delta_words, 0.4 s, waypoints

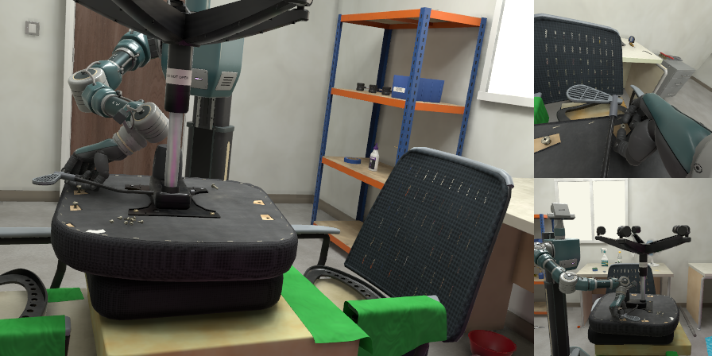R -386 323 1173, -19 91 -38, -96 -8 28, 4, tips 19 33 105, 18 60 108, 7 44 74, -10 41 67, -22 40 60. Camera 1144, 2 21 98, 99 -11 0

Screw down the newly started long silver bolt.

R right 0 close 3t490502500i510497500m500500500r500500499l500500500
